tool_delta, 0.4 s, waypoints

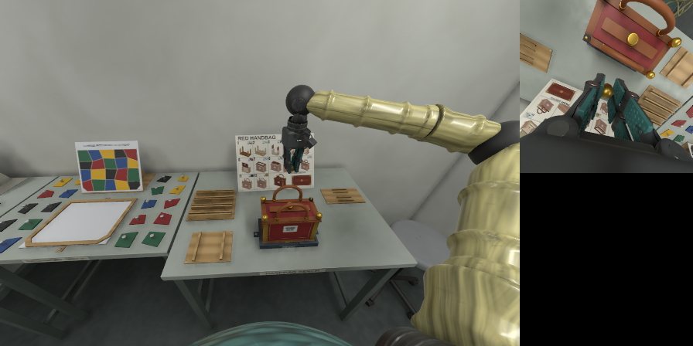R 118 364 539, -1 100 1, -97 -1 -25, 17. Base. Camera 646, 0 59 80, 100 0 0

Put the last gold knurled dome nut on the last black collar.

R566445528500501451483 B500500500
